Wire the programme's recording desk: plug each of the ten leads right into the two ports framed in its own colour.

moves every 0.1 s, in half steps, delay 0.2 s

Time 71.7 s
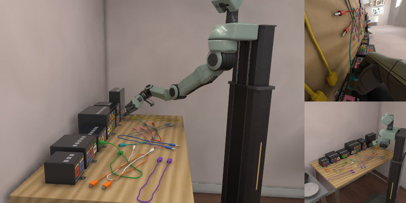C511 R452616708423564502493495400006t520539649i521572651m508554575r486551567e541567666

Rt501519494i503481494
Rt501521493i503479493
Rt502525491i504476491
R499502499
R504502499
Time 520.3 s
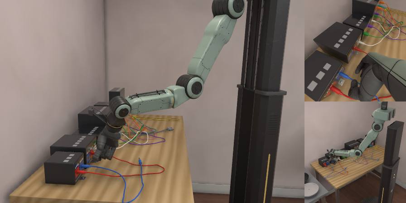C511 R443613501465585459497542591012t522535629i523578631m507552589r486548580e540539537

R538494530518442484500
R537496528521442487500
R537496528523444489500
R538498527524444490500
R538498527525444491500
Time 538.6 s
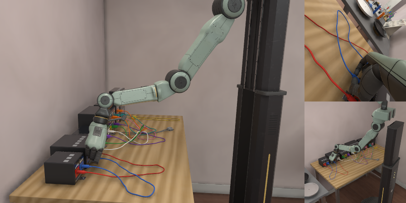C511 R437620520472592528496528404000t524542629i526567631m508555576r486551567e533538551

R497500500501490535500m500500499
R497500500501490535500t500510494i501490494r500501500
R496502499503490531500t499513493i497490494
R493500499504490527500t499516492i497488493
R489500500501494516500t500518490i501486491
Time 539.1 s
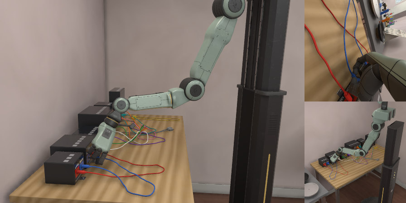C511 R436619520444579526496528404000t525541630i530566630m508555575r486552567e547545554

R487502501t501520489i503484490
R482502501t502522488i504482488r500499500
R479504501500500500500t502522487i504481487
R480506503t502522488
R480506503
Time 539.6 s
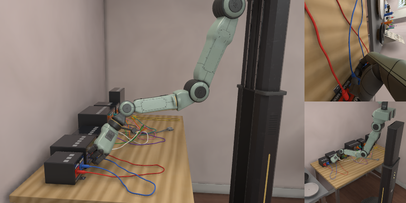C511 R433618520433571524496529404000t523542629i525567630m508555575r486552567e549546554

R480508503
R483508503
hold
R492510503
hold
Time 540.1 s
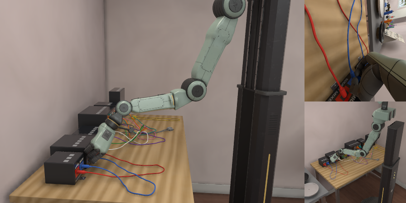C511 R430618520433570524496529404000t523542628i525567630m508555575r486551567e547545554

R494508503
R497508503
R503508503
R506508503
R508508503
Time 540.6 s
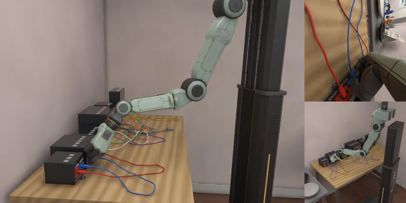C511 R430617520433570524496529404000t522542629i525567630m508555575r486551567e547545554

R510510501
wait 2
R507510501t502511494i502490494
Rt501500500i500499500
Rt500499500i500501500
hold
Rt500499500i500502500
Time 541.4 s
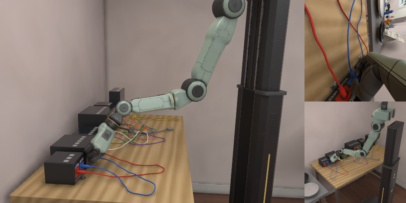C511 R430617520433570524496529404000t522542629i525567631m508555575r486551567e547546554

Rt501499500
Rt500495500i499506500m500500501r500500501
Rt501491500i499509500m500499506r500498506
Rm500497509r500497508
Rt501498500m500498509r500497508
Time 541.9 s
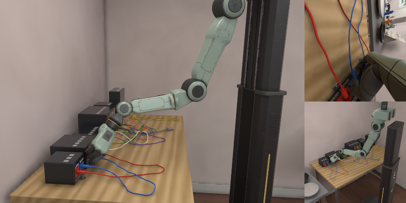C511 R431619520434571524496529404004t522539629i524570631m508555575r486551567e548546554

Rm500500507r500499506
Rm500501505r500500504
R507500501500502497500t500501500r500500503
R518502501500506492500m500500502r500500502
R525504500499508487500
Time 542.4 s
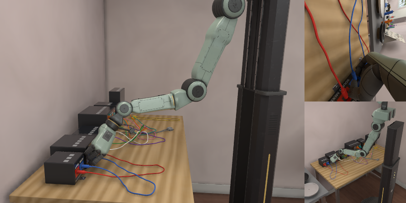C511 R431619520434571524496529404012t522534629i524578631m508553587r486548578e548546554

R525504500500510486500
R521504501500508489500
R514504500499506493500
R508502500499504496500
hold
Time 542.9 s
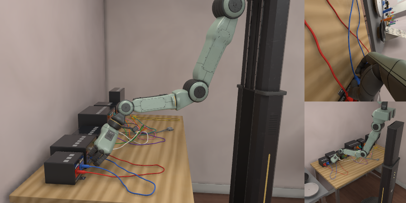C511 R438620520444578528492529405012t522534629i524578631m508553589r486548580e550547554

hold
hold
Rt500503500i500496500
Rt500505500i501495500
Ri501495500
Ri501495500
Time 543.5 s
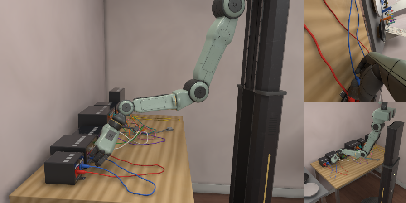C511 R439620520445578529491529405010t523536629i524576631m508553589r486548580e550547554

Ri500495500
Rt500501500i500495500
Rt499503500i500495500
Rt500504500i501495500
Rt500505499i501495499
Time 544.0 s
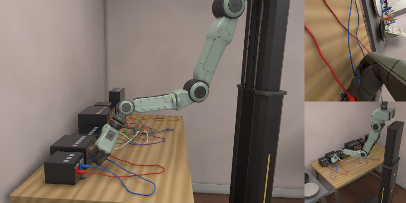C511 R439620520445578529491529405002t523540629i524568631m508553589r486548580e550547554

Rt500505499i500500499
Rt500501499i500498499
Rt500503498i500496498m500500499r500500498
Rt501504497i501494497m500500496r500500496
hold
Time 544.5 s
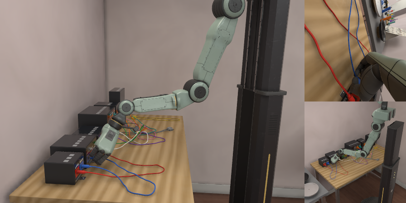C511 R439620520445578529491529405000t522544629i525565631m508553589r486548579e550547554

Ri501495498m500500496r500500496
Rt501507497i502492497m500500496r500500497
Rt501511495i502489494m500500496r500500497
R500500500t501512494i502489493m500500496r500501497
R497500500i502489493m500500496r500501497
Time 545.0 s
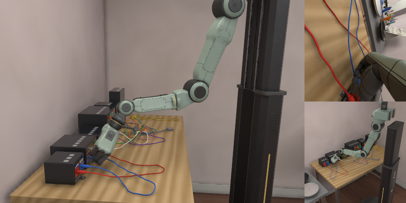C511 R439620520445578529491529405000t522544628i526564631m508553583r486548574e550547554

Rr500501497
R496498501m500500497r500501497
R492500500i502489494m500501497
R486500500
R480498503r500502499
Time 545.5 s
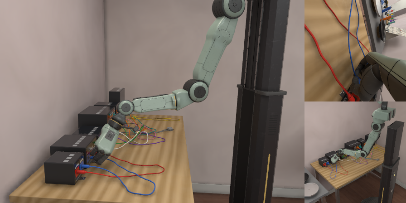C511 R438621520445578529492529405000t523545628i525563630m508553577r486550569e549546554

R475496503
R473496501
R476498501
R479498501500500500500
hold
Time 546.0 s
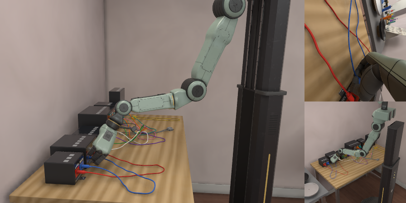C511 R436621521445578529492529405000t523545627i525563629m508554576r486552568e547545553

hold
R484496501
R487496501
R493496501
R497496500
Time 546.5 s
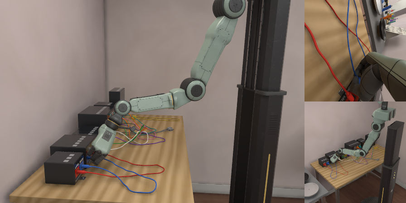C511 R435621521445578529492529405000t523545627i525563629m508554576r486552568e546545553

R500496500
R500498500
R500498500
hold
hold
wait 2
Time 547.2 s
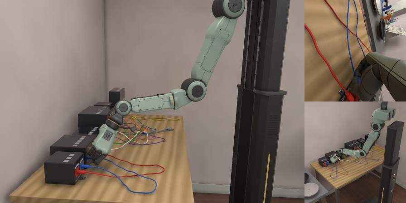C511 R436620521445578529492529405000t522545628i525563630m508554576r486552568e547545553

Rt501506497i501495497m500500503r500499502
Rt500497499i499506499m500499507r500499506
Rt500491502i498513500m500497510r500496509
Rt500490502i498514500m500499506r500497508
Rt500493501r500499506
Ri500503501m499501505
hold
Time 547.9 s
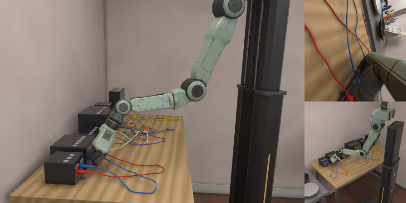C511 R436620521445578529492529405009t522536629i523577630m508552585r486548577e547545553

R503498500r500500501
R514482497
R524464496
R537446503499498504500
R544432513497498506500
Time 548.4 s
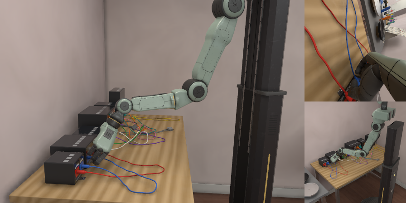C511 R438617520445578529492529405012t522535629i524578631m507552590r486549580e549546554

R550428527494496508500
R552424538494494511500
R554422548493494513500
R555414558492494517500
R554410568490494518500
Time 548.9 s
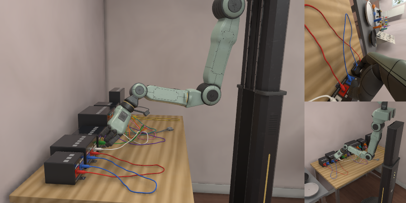C511 R452595528436574521494523403012t522535629i524578631m507552590r486549580e570552560

R548408576490494518500
R541410583492496517500
R531416588493496516500
R524420589492496514500
R517422590492498514500
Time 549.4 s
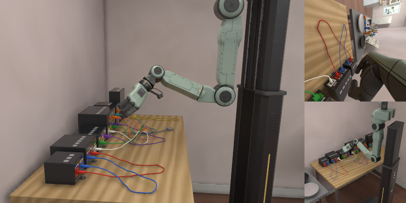C511 R464572546425565511496513401012t522535629i524578631m507552590r486549580e585553563

R513426592493498513500
R510426595493498513500
R507424598493498516500
R506424602493498516500
R507424603493500513500
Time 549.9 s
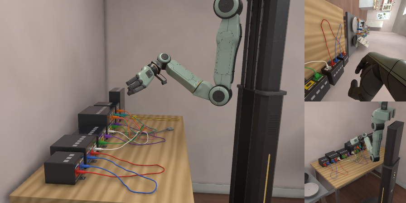C511 R468551570416555503499504400012t522535629i524578631m507552590r486549580e582553564

R506426599493500510500
R504432592493498510500
R504444581496500510500
R504454566496500507500
R503466548
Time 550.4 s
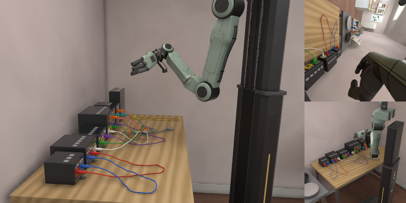C511 R470530596411545498501497400012t522535629i524578631m507552590r486549580e569551577

R501478533
R500490517
hold
hold
hold
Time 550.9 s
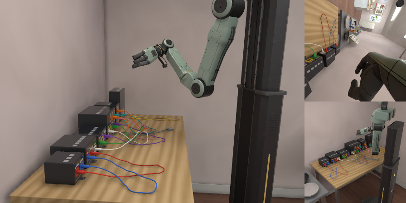C511 R470524606410543497502495400012t522535629i524578631m507552590r486549580e564548587

B500500503
B500500508
B500500515
B500500521
B500500527
